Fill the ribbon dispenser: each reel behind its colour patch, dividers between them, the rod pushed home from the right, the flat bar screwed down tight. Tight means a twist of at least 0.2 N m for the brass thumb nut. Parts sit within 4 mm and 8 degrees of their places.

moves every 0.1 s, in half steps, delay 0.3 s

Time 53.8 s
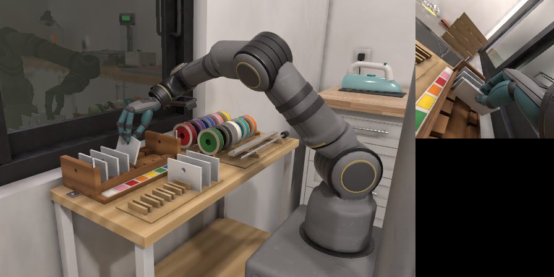C517 R457562447469592476428461443000t513532604i517544606m503546605e529513411

R500512503483506502500
R500516503485506503500
R502516501
R500512503496500502500
R500508503498494499500
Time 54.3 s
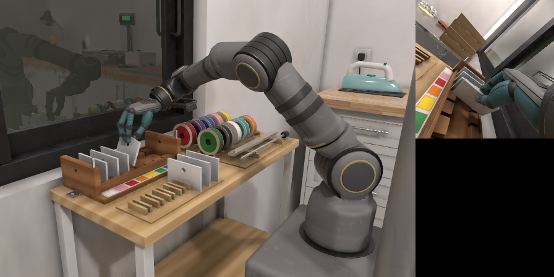C517 R457563447468591472427458446001t513532604i517544606m503546605e528513412

R497504503500482500500
R496502505500470500500
R495500506500464500500
R495500506500464500500
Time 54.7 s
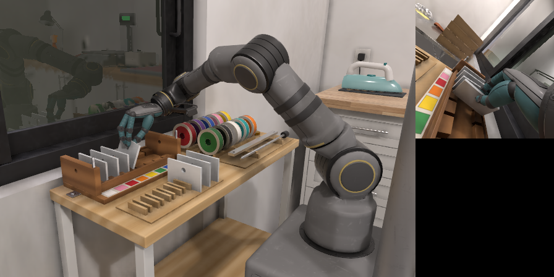C517 R457565447467589469427455448001t513532604i517544606m503546605e528514413

R496500505498468499500
R497500503497472500500e490530541
hold
R500502503
